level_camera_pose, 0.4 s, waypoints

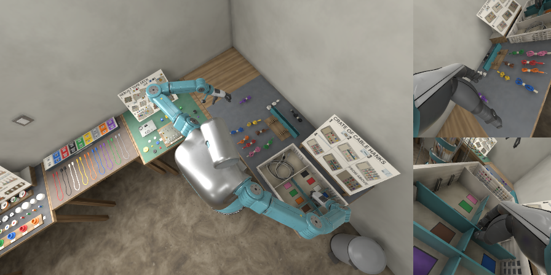R 449 1393 103, -4 100 3, -49 -5 87, 2, tips 15 38 124, 21 55 125, 4 56 125. L -98 1142 737, 0 100 0, -100 0 -9, 96, tips 15 12 123, 21 -106 124, 4 -106 125. Base. Camera 1450, -16 91 38, 98 17 0
R612848276496600503451495587002t500500500i500500500m500500500 L476785434500600500400500491096t500500500i500500500m500500500 B500500500

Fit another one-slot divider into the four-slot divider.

R612846276497600503451495587011t500496500i500505500m500505500
